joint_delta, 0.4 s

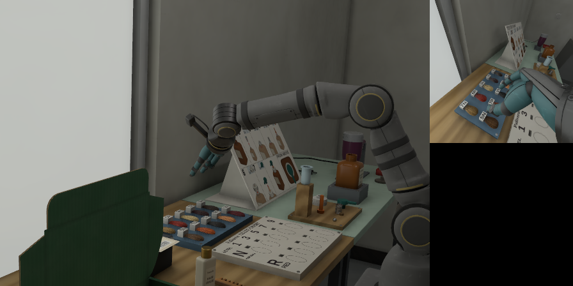R joints -6 19 5 88 -50 57 133, 599 -16 181, 56 7 -83, 4 -100 -6, 28, tips 13 11 105, 13 67 106, 5 37 62. Torso joints 457. Base. Camera -80 1161 521, 47 -86 -19, -87 -48 5

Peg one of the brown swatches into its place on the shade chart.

R460519479501418500613500t500500500i500500500m500500500 B500500500
